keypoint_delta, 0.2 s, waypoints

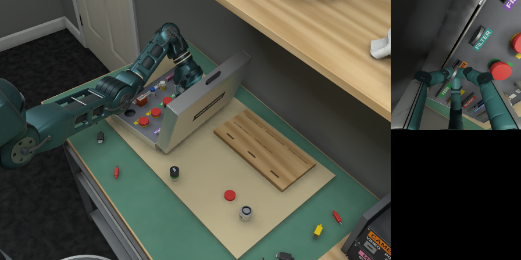R -1 955 990, 9 100 -3, -76 9 65, 3, tips 0 -13 153, 7 4 152, -7 4 151. Base. Camera 1900, 1 75 67, 100 -1 0

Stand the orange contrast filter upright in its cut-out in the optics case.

R499505501497501501504500495t500510495i490494494m507496496 B500500500
